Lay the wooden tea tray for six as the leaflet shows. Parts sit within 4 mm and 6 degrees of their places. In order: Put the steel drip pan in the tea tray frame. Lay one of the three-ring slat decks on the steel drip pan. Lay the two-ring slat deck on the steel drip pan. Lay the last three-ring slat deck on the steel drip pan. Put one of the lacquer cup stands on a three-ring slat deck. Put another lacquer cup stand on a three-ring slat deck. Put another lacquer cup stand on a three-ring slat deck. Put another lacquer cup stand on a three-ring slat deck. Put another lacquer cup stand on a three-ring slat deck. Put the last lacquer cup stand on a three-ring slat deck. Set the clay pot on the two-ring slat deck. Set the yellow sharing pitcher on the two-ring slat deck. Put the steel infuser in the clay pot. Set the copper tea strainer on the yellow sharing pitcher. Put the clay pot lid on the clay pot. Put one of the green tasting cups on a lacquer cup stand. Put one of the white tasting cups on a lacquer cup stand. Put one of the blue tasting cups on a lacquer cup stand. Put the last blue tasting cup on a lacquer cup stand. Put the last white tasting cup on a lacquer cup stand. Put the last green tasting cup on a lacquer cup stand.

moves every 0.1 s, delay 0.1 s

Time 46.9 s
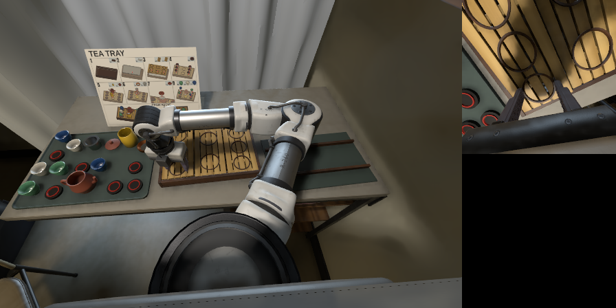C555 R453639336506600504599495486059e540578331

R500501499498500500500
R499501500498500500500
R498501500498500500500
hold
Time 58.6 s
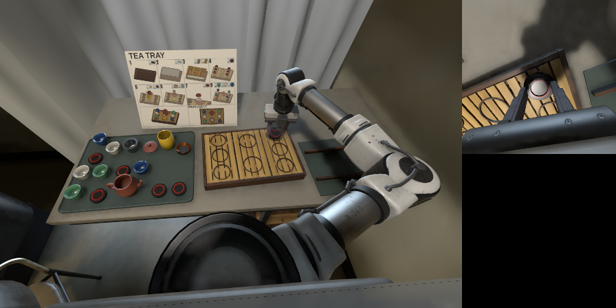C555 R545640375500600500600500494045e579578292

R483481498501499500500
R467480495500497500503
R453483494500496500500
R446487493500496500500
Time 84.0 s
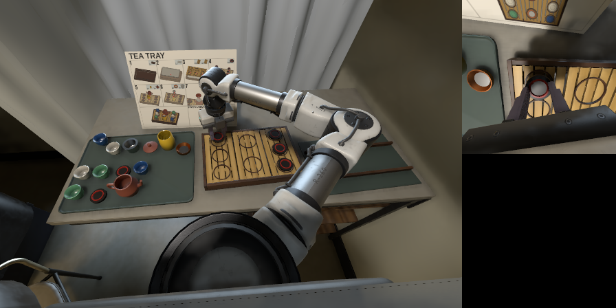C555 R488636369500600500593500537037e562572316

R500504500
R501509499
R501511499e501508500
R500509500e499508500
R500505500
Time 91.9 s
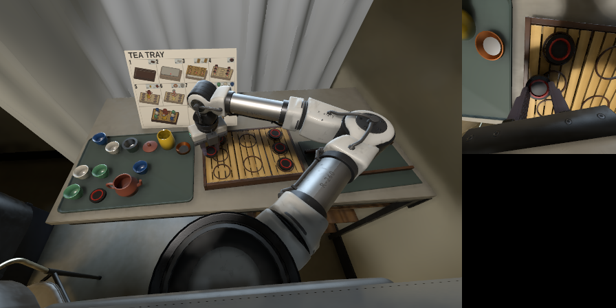C555 R486634350500600500592500540036e568571309

R509503501500502500500
hold
hold
R500500500
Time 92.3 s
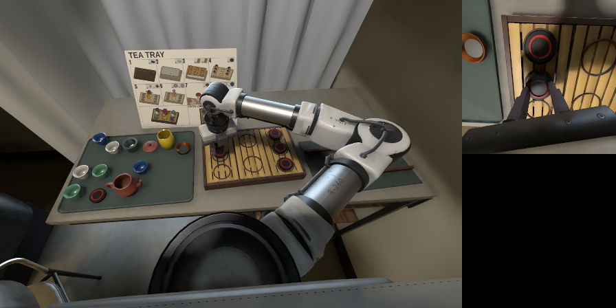C555 R490635351500600500593500537036e570571307

R500501500
R500504501
R499507501
R499509501
R500508500
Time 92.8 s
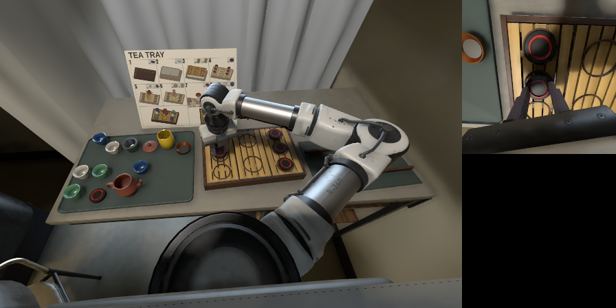C555 R490637351500600500593500537036e569572308

R501505500
R501502500500500500510
R500501500500500500509
hold
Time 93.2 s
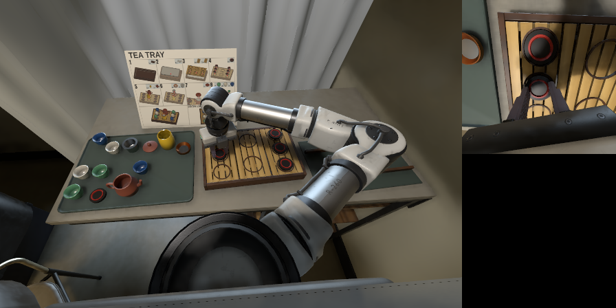C555 R490639351500600500593500537036e569573308

hold
hold
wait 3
R500495500
R497489499
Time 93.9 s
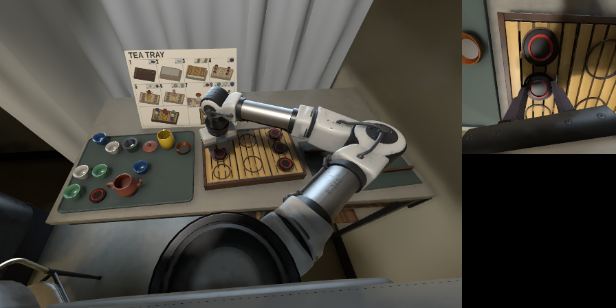C555 R490639351500600500593500537045e569573308

R487485495500498500500
R474484490500495500503
R461485486500492500500
R452487483500490500500
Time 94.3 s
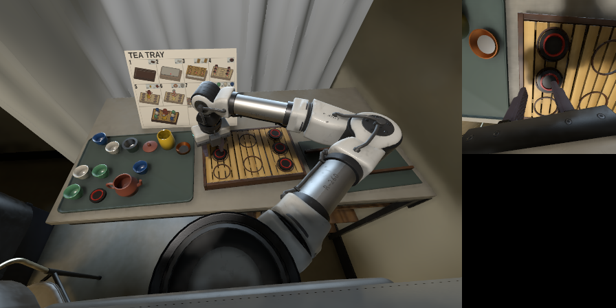C555 R481632347500600500590500543048e564569313

R448489481500490500500e463497533
R447491480500490500500
R446492481500489500500
R446494481500489500500
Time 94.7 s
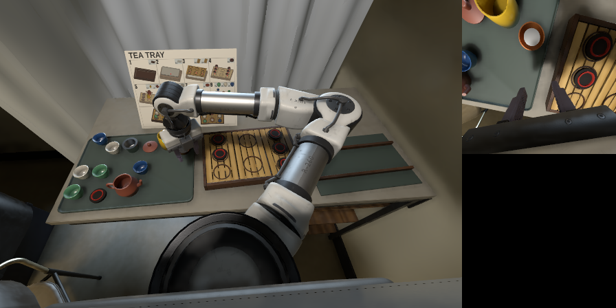C555 R462628341500600500584500554048e553568323

R446495480500490500500
R447496480500490501500
R446497481500489501500
R446498481500489501500
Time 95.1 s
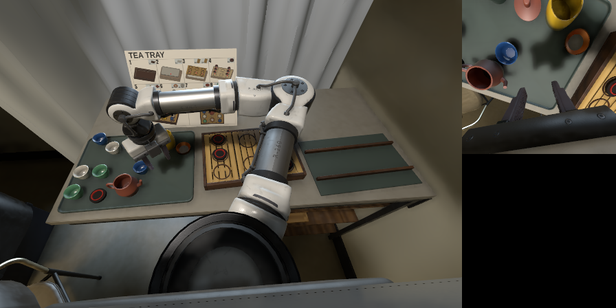C555 R440626333500600500575500566048e532566335

R446500481500489500500
R447501480500490500500
R447503480500490501500e444506506
R447506481500490501500
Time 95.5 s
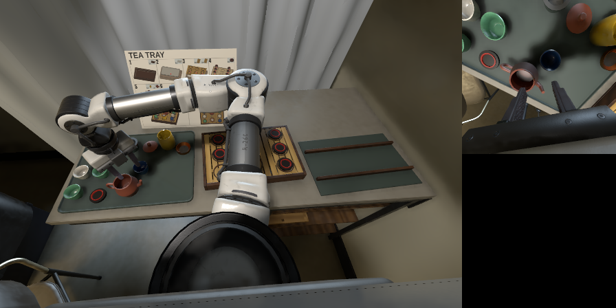C555 R417626325501600500564499577048e509565341

R447510481500489501500
R449515482500490500500
R454522484500491500500
R463527487500493501500
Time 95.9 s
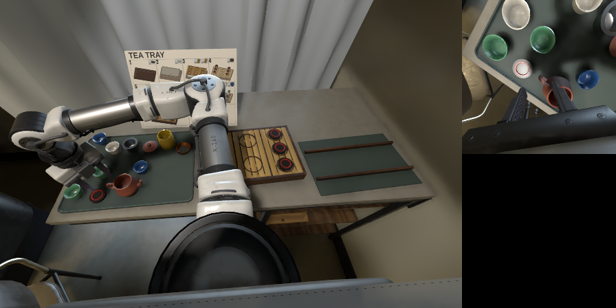C555 R394633317501600500551499586048e481570340

R477525492500496501500
R490520496500498501500
R497511499
hold
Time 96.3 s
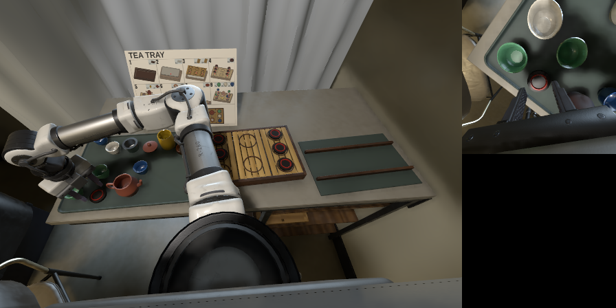C555 R388641314500600500547500588048e474574338

hold
hold
R500506500
R500513500
R500516500
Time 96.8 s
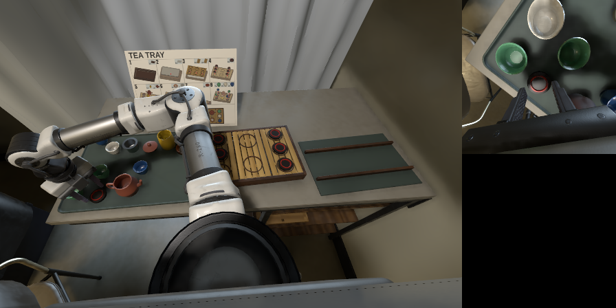C555 R387644314500600500547500588048e474575338

R500513500
R500508500
hold
R500500500
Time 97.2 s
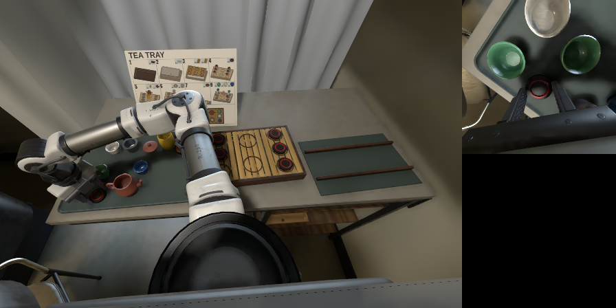C555 R388647314500600500547500588048e474577338

R500500500500500500483
hold
hold
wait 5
R500493500
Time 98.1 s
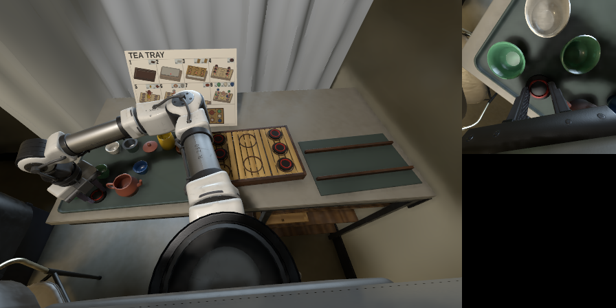C555 R388647314500600500547500588037e474577338

R501484500
R502470500
R507460501500501500500
R521460504500504500500
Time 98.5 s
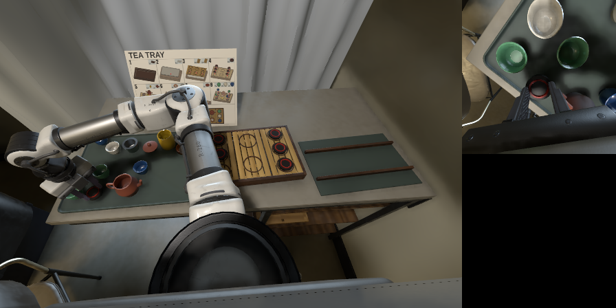C555 R388639314500600500547500588037e475574339

R537467507500507499500e536485507
R549478509500509499500
R554486510499510499500
R556492511499511500500
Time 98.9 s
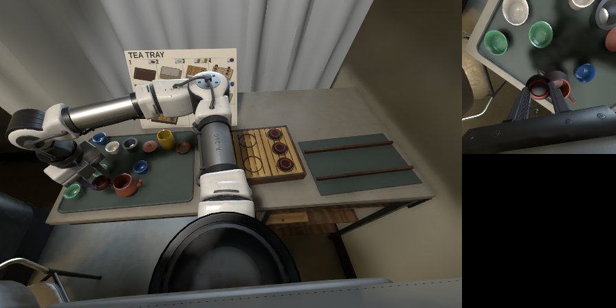C555 R404626317500600501556500583037e488567341

R557496511500511500500
R557500511500511499500
R557502510500511499500
R557503510500511499500
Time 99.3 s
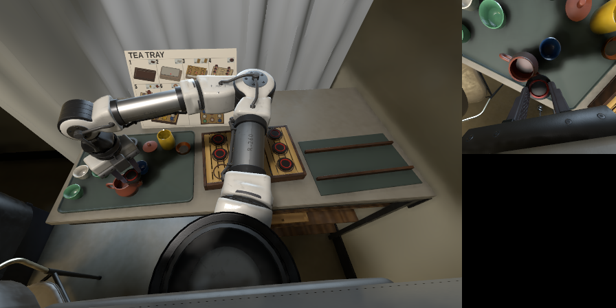C555 R427625321500600500568500573037e513565340

R557504510500511499500
R556506511499511499500
R556507511499511500500e558509472
R556507511500511500500
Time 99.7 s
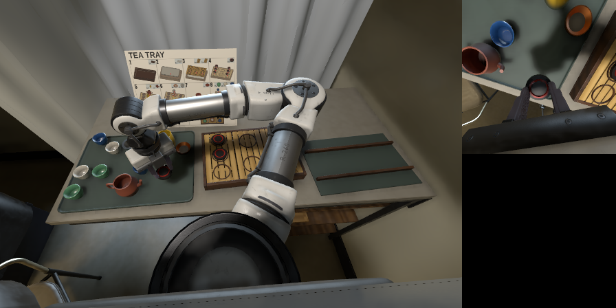C555 R453627326500600500580501560037e544567330

R556508511501511500500
R556509510500510499500
R555510510500510499500
R553511510500510499500
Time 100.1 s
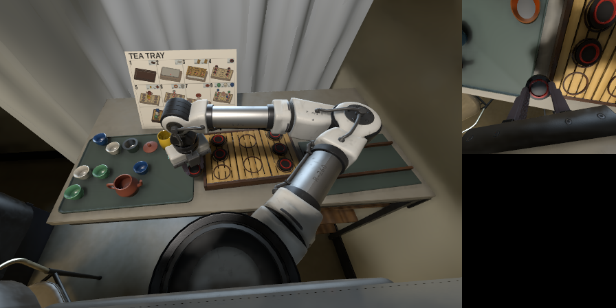C555 R476631330500600500588500547037e565570313

R548511509500510500500
R536510507500507500500
R523507504500504499500
R510504502500502499500
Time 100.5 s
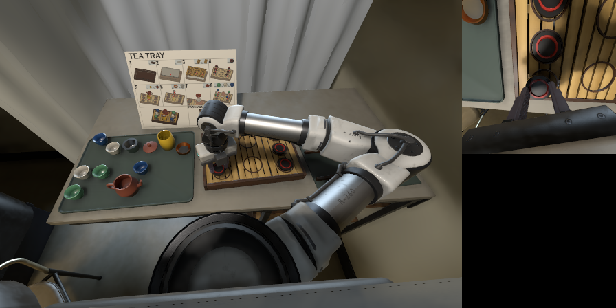C555 R490635333499600500592501538037e574571301

R503502501
hold
hold
R500503500
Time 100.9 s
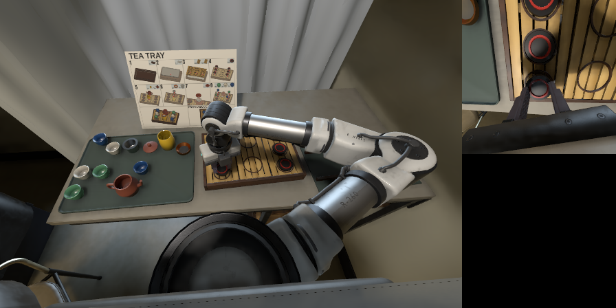C555 R492636333500600500593500537037e576571299

R500507500
R500509500
R500508500
R500505500
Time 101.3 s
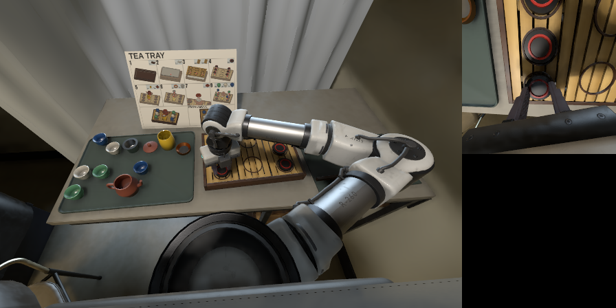C555 R492638333500600500593500537037e576572299

R500502500500500500510
R500501500500500500508
hold
hold
